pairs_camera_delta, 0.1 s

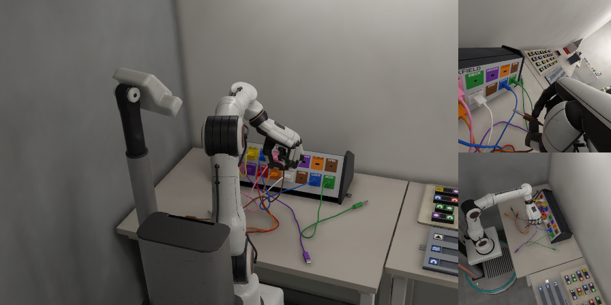R 184 61 1883, 4 94 35, 99 0 -11, 0, tips 25 52 155, 27 79 157, 9 63 93, -14 60 83, -30 58 75. Base. Camera 1178, -7 -87 -50

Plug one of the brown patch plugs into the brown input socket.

position x=+22 y=+21 z=+34 rotation rx=-3.0 ry=+9.1 rz=+4.2 thumb thumb_x=+4 thumb_y=+22 thumb_z=-12 index index_x=+3 index_y=-21 index_z=-14 middle middle_x=+0 middle_y=+0 middle_z=-1 ring ring_x=+0 ring_y=+1 ring_z=-1 little little_x=+0 little_y=+0 little_z=+1 | base forward=+0 left=+0 turn_left=+0.0
